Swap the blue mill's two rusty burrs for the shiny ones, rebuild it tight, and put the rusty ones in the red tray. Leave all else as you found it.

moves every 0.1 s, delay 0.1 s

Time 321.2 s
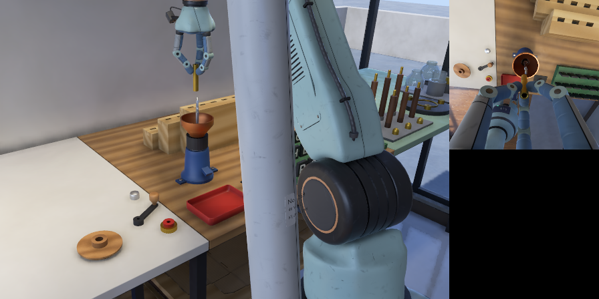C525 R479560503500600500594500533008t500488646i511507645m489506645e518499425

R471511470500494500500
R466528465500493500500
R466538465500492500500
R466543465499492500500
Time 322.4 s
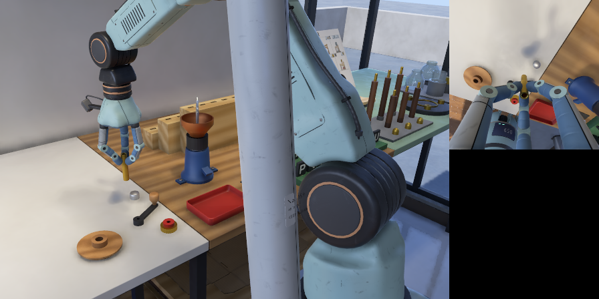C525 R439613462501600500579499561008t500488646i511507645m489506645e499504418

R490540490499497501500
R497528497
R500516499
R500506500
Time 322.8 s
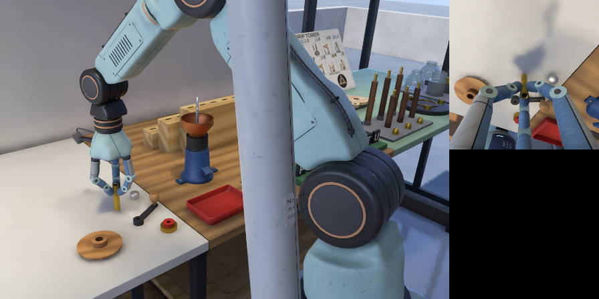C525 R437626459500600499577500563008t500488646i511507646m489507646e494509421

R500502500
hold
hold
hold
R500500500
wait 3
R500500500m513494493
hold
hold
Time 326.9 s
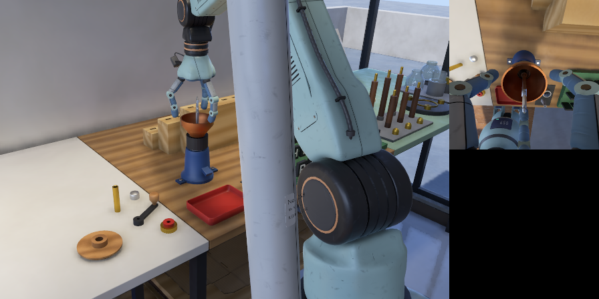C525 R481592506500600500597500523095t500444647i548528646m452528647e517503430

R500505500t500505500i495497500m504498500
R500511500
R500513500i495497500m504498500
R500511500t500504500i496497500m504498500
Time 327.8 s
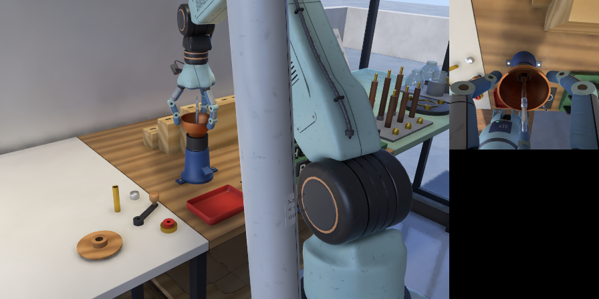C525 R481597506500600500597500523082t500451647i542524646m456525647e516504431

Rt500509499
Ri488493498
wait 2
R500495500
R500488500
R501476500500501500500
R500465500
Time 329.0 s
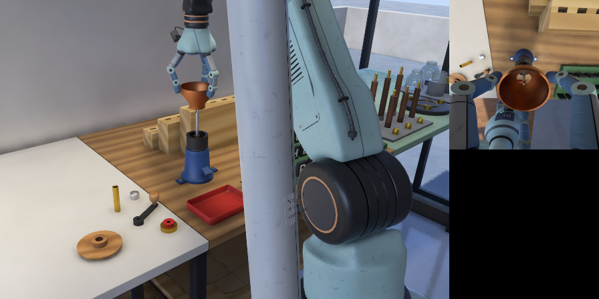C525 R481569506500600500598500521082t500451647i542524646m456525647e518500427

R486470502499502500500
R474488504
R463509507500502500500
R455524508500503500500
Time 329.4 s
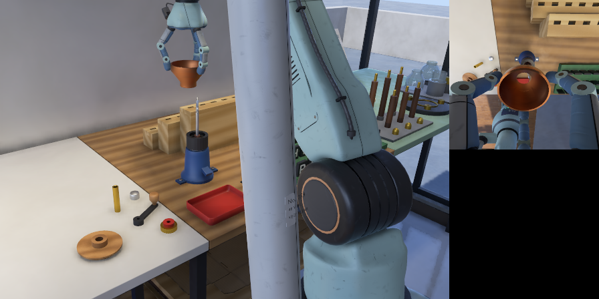C525 R471563508500600500598500518082t500451647i542524646m456525647e513505432

R456537508
R460546507500502500500
R469551506501503500500
R475555505501503501500
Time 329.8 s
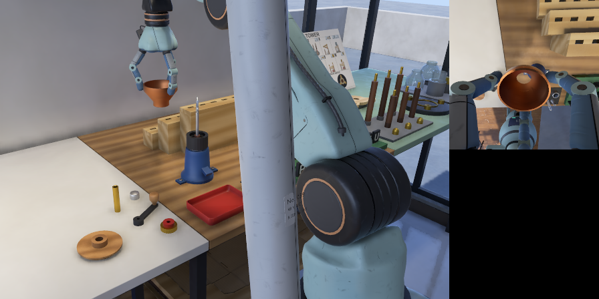C525 R454582511501600499599499514082t500451647i542524646m456525647e503518439

R482558503500502501500
R488560502500502501500
R492560502501502500500
R495557502501502500500
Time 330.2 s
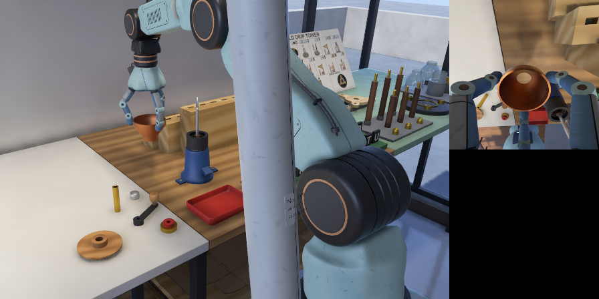C525 R448608512500600500599500511082t500451647i542524646m456525647e498527443

R497548500
R499538500500501501500
R500526500
R500514500
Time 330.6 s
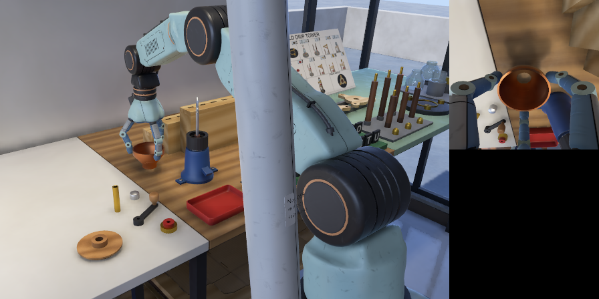C525 R447625512500600499600500509082t500451647i542524646m456525647e496533446

R500506500
hold
hold
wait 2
R500500500500499500500t500504500i494496500m506497500
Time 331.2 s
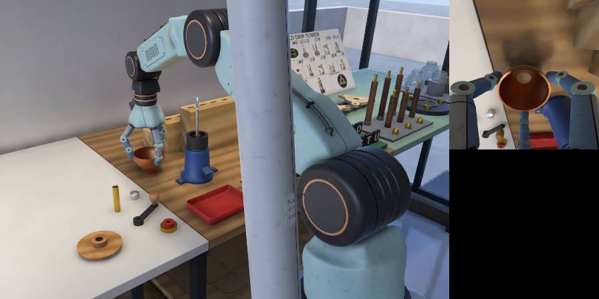C525 R447626512500600500600500509082t500451647i542524646m456525647e496533446

R500500500500498500500t500499500i500500501m500500501
R500501500500497500500t500498500i502501500m498501500
R500499500t500496500i503502500m497502500
R500491500500501500500t500494500i506503500m495503500
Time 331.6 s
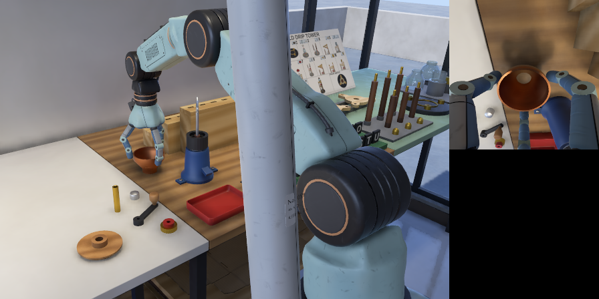C525 R447626512500600500599500512087t500448647i544525647m454527647e496533446

R501481500500507499500i505503500m497502500
R507470501500516495500i503502500
R516465501500524492500
R527464500499532489500
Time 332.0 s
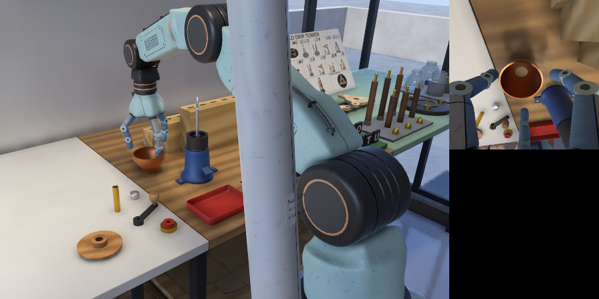C525 R451615512506600499599494491096t500444647i549528647m451528647e497530445

R537467499497538487500
R543473499494539487500
R546477499493538488500
R541485497494529491500
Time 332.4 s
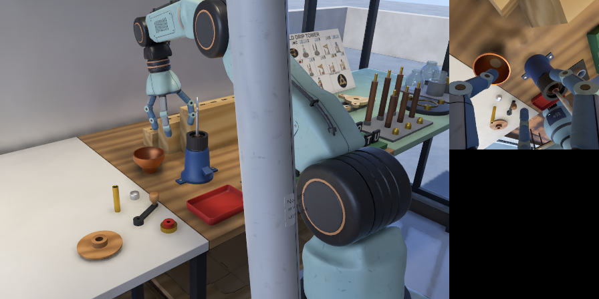C525 R469602511519597484577475441096t500444647i549528647m451528647e502529447

R532493496495519494500
R518504498496510496500
R507511500498504498500
R501509500
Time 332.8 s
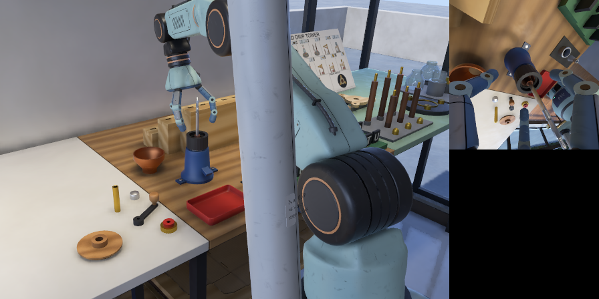C525 R478603510521595476562468429096t500444647i549528647m451528647e505529449

hold
hold
hold
hold
hold
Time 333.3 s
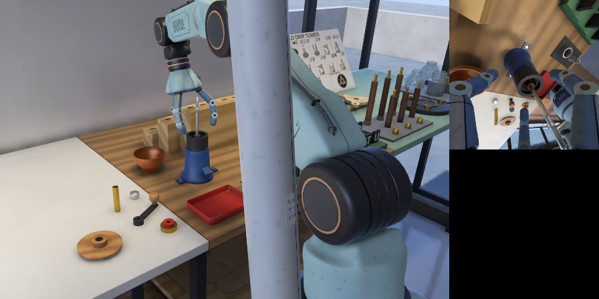C525 R478603510521595475562468429096t500444647i549528647m451528647e505530450

R500505500t500506500i496498500m504497500
R501511500m508495500
R501514500i496498500m503498500
R500513500t500504500i496498500m504498500
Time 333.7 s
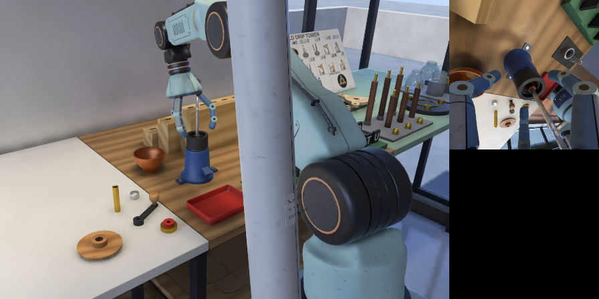C525 R478607510521595475562467429086t500449647i545526647m457525647e505530450

R500512500t500504500i496498500
R500511500i496497499m504497499
Rt500515497i481488496m520488495
Rt500507499i491495499m509495499
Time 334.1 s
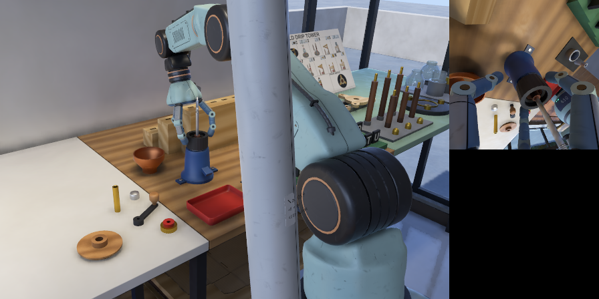C525 R478612510521595475562467429069t500456646i537521646m464521646e505531450

Rt500497500i504502501m496503501
R499500501i507505501m493506501
Ri507505501m493505501
Ri502502500m497502500
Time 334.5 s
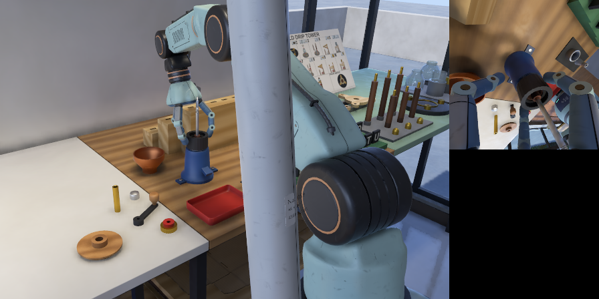C525 R478611510521595475562468429078t500454646i541523647m459524647e504532451

Rm500499500
Rm501499500
Ri491495500m509495500
Ri486492501m515492501
Ri486492501m515492501
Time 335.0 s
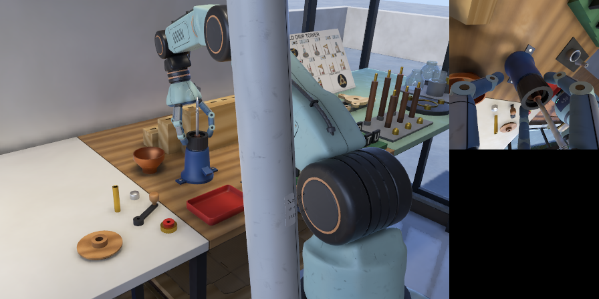C525 R478611510521595475562468429069t500453646i536520647m464520647e504532451

Ri486492500m515492500
Ri483492499m518491498
Ri483493497
Ri483494497m517494496
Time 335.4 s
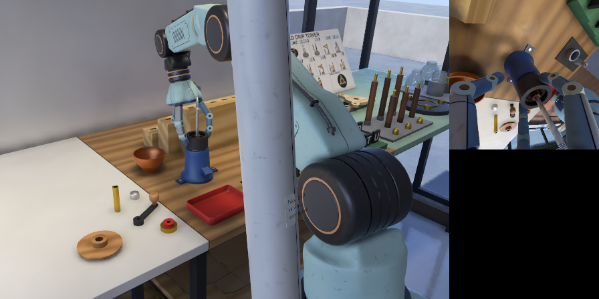C525 R478611510521595475562467429066t500453646i534518650m466517650e504532450

R500503501m517494496
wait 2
R498503499500487500500
R496503496500473500500
R494503493500460500500
R495503490500449501500
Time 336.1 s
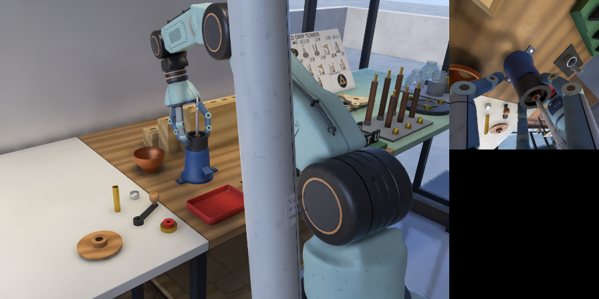C525 R477611509527594482579467448066t500453646i534519650m465515650e502528447

R497502488500444501500
R499502487500440500500
R502503488500440500500
R505503489500441500500
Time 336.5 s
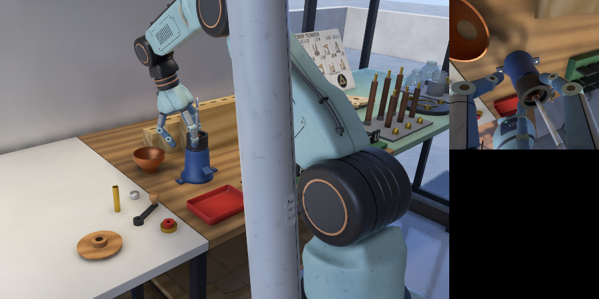C525 R476611504532594508592467523066t500453646i534519650m465514649e503513434

R507503490499442501500
R509503491499443501500
R510503494499447500500
R510503496499451500500
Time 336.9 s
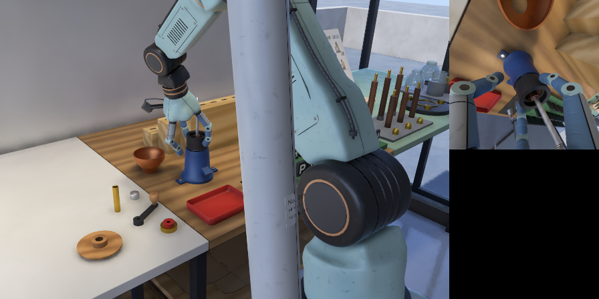C525 R479611501515594529544467584065t500453646i534518650m465514649e512500424

R509504498499457500500
R508504499499463500500
R507504500499468500500
R507504501499470500500
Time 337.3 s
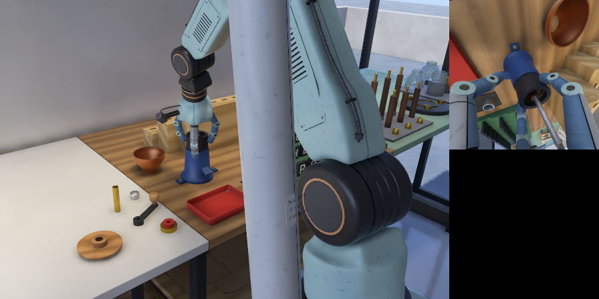C525 R482611500496594533488467594065t500453646i534518650m465514649e518496420

R506504502499472500500
R505504502499473500500
R505504503499473500500
R505504503498472500500
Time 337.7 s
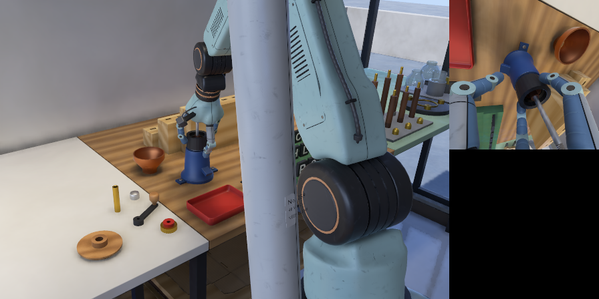C525 R484610501483594529452467581065t500453646i534518650m465513649e521496421

R505504504499468499500
R505504506499465499500
R505504508499459500500
R504504510499454500500
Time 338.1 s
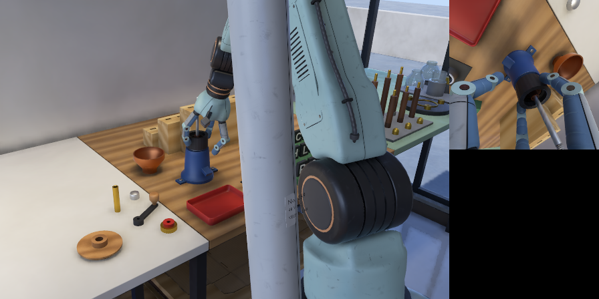C525 R486610503473595518419467550065t500453646i534518650m465513649e523498427

R502504511499449500500
R500504513499444499500
R498504514500441499500
R496503513500441500500
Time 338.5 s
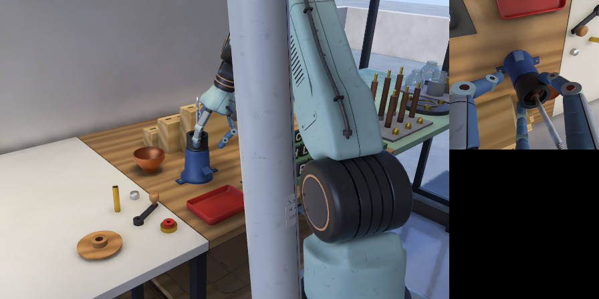C525 R487610507469595493408468479065t500453646i535517650m466513649e523508440

R493503511500442500500
R490503510500441499500
R489503507500442499500
R488503505500444500500
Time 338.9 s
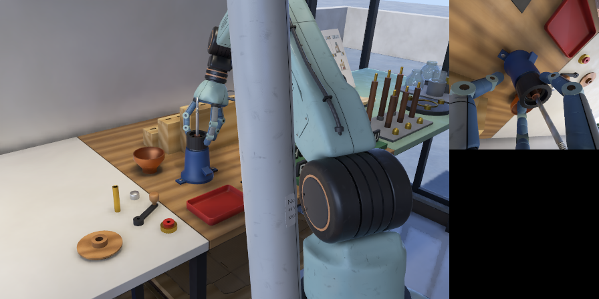C525 R484610510485595471456468416065t500453646i535519650m467514649e517524451

R490503503500454500500
R492503501500465500500
R495503501500481500500
hold
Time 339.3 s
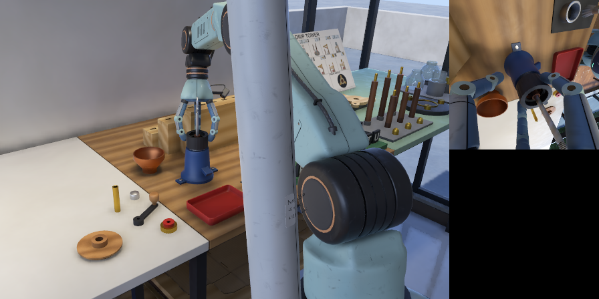C525 R481611511504594467512467406066t500453646i535519650m467514649e511531453

hold
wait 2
Ri491496499m508498499
R500502501501502500500i499500500m500500501
R503503501501512500500t500498500i502501500m498501500
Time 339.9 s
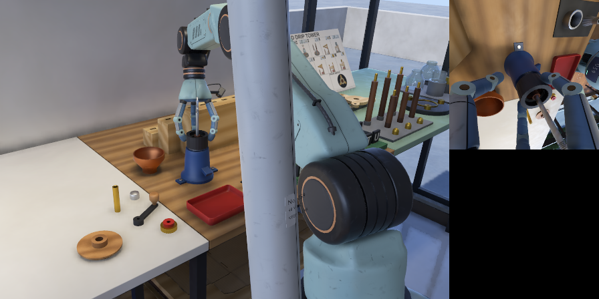C525 R481611511504595468513468406067t500453646i536520650m466515650e511531453

R506503500500525500500t500495500i503502499m497502499
R509501499500540500500t500491500i510507497m490508497
R511500497501551500500t500496500m490509497
R512499494501557500500t500502500i503503497m495507498
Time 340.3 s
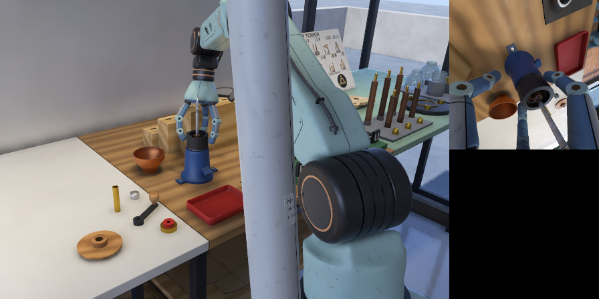C525 R484612511487595471462468413084t500446646i544525648m458521648e517523451

R510499492500557500500t500507500i498499498m500503499
R508500490500557500500i496498499
R505500489500557500500m502500500
R503500487500557500500
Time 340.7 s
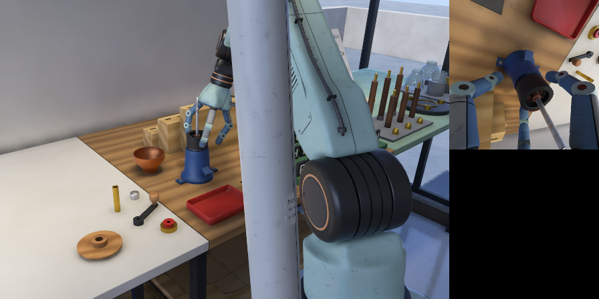C525 R487611507469595491409468473080t500453646i542524647m458524647e523508439

R501500487500556500500
R498500488500552500500
R496500490500548500500
R496500492500542500500
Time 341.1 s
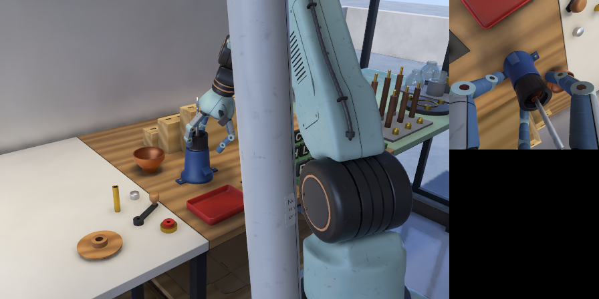C525 R486611503471595516417467545078t500453646i541524647m459524647e523498427

R495500493500537499500
R495500495500533499500
R495500496500530500500
R495500498500528500500
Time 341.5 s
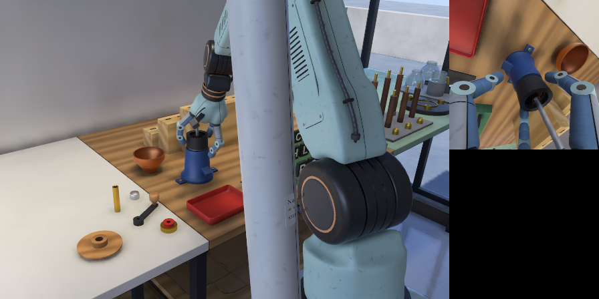C525 R485611501483595527449468580078t500453646i541524647m459524647e521496422

R495500498500527500500
R494500498500527500500
R494500499500528500500
R493500500501531500500
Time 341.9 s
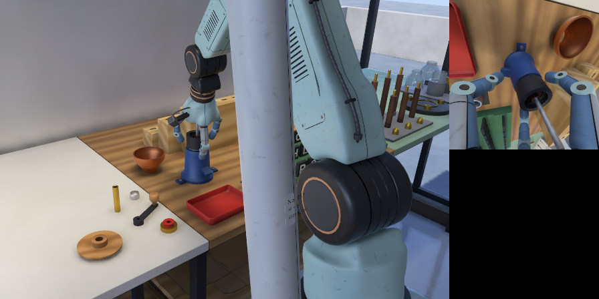C525 R482611500495595532485468594078t500453646i541524647m459524647e518497421

R493500500501534500500
R492500501500539500500
R490500503500545500500
R489500506501552500500
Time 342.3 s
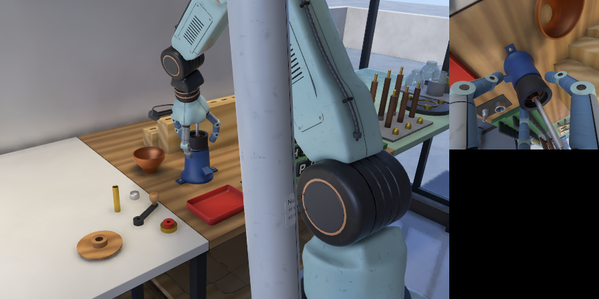C525 R479611501513595529537468587078t500453646i541524647m459524647e512501424

R490500508501556500500
R492500510500557500500
R494500511500558500500
R497500512501558500500
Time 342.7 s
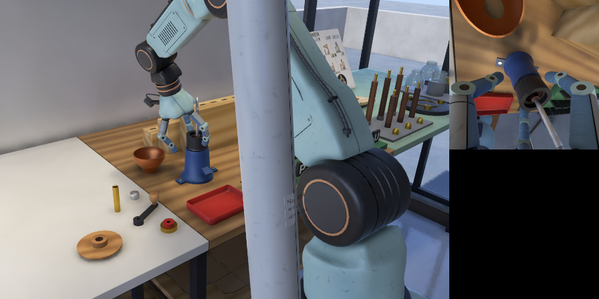C525 R476611504531595509590468530078t500453646i541524647m459524647e503513435

R499500513501559500500
R502501513501558500500
R505501511501554500500
R506500509500545500500
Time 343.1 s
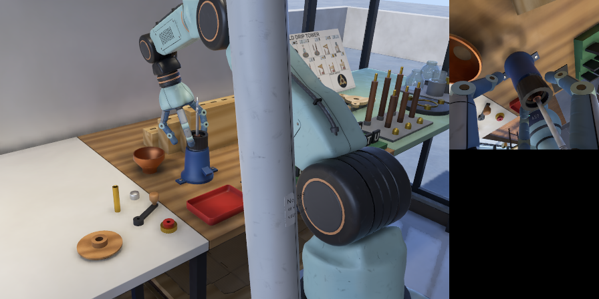C525 R477611509528595483581468451078t500453646i541524647m459524647e502528447

R505500506500533500500
R502500503500519500500
hold
hold
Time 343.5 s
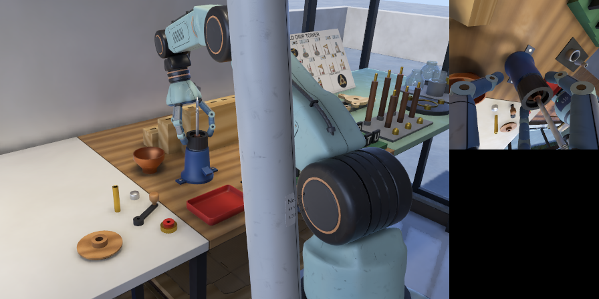C525 R478611510521595475562467428078t500453646i541524647m459524647e504532451

hold
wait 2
Ri491495500m508495500
Ri490495501m510494501
Ri491495501m510494501
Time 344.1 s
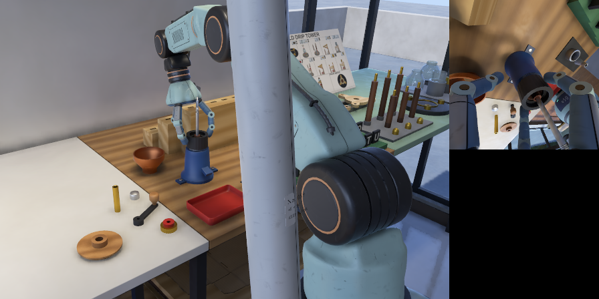C525 R478611510521595475562467429070t500453646i536521647m464521647e504532451

Ri491495501m509494501
Ri490495500m511494500
Ri488495499m512495499
hold
Ri489496499
